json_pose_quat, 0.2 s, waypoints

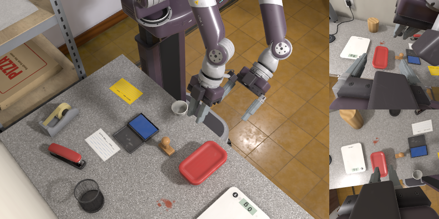R 447 -355 273, 3 -42 -91, -100 0 -3, 26. L 495 -243 256, -1 -85 -53, -100 1 -1, 94. Camera 912 -818 1233, -46 35 -82, 66 75 -6
{"right": {"position": [0.447, -0.355, 0.273], "rotation": [0.140, 0.687, -0.695, 0.161], "gripper": 0.026}, "left": {"position": [0.495, -0.243, 0.256], "rotation": [0.344, 0.614, -0.622, 0.344], "gripper": 0.094}}

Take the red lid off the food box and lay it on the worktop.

{"right": {"position": [0.447, -0.355, 0.263]}, "left": {"position": [0.494, -0.243, 0.247]}}
